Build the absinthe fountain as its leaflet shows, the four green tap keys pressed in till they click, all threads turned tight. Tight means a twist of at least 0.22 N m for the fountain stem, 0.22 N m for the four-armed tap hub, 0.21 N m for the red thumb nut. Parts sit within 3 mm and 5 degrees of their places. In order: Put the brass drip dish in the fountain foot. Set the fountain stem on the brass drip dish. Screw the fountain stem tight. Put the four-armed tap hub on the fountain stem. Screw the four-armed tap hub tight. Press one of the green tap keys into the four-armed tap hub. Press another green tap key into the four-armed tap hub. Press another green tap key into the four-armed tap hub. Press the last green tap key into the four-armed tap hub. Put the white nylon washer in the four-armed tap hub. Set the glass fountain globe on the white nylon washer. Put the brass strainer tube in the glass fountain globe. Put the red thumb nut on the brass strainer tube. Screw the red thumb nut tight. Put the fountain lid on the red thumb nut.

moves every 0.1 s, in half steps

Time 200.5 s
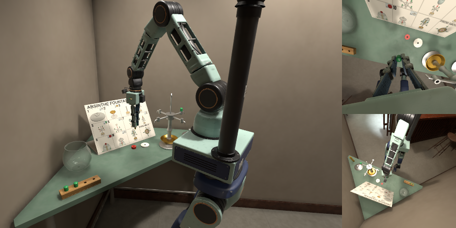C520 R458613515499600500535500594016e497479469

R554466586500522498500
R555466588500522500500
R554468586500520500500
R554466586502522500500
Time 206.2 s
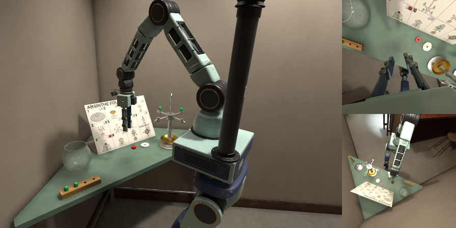C520 R446615498501600500520500598034e492479463

R441530409500476502500
R441530411498478502500
R441530409498478500500e459522463
R441530411500478500500
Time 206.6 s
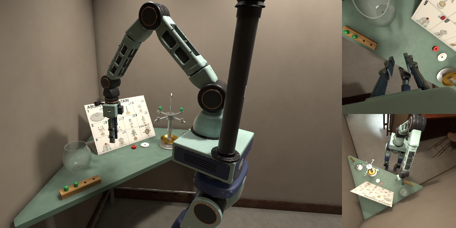C520 R433622479501600500502500600034e484483455

R443530411500476500500
R443532409500476502500
R441532413500478502500
R440532407498476500500
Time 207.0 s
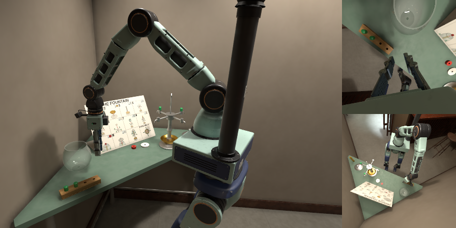C520 R420629460500600500485500599034e475490447

R443530411500476500500
R441530411500476502500
R441530409498478502500
R449532420498480502500
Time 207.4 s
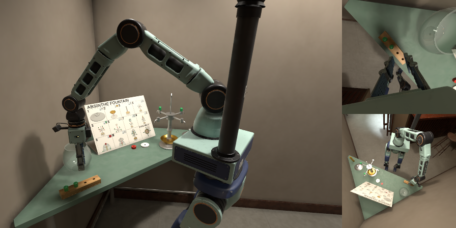C520 R407635440501600500468500595034e466499438

R463532442500486502500
R479528465500490502500
R492518487
R498510498
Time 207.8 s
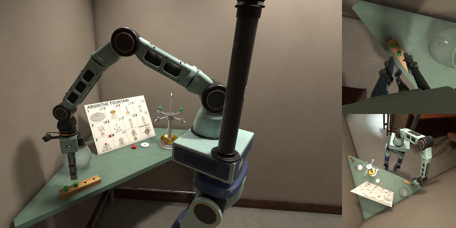C520 R403640434500600500462500592034e462506434

hold
hold
hold
R500522502
R502542502
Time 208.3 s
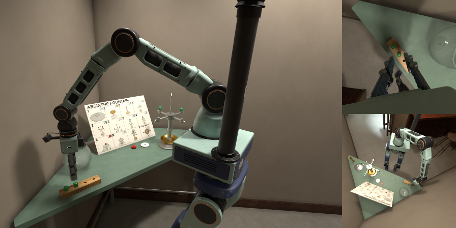C520 R403642434500600500462500592034e461507434

R502544502
R500534500
R500532500500500500500
R500532500
